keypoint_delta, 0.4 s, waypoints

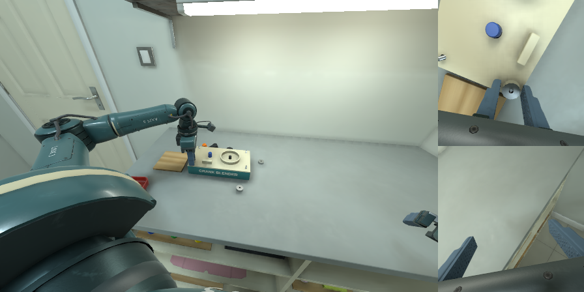R 421 289 114, 57 70 43, 59 1 -81, 110. L -108 374 463, 0 100 0, 6 0 -100, 32. Base. Head 39 34. Camera 442, 0 56 83, 100 0 0

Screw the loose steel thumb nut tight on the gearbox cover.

R500500500 L500500500498500530501500470 B500500500 E499500
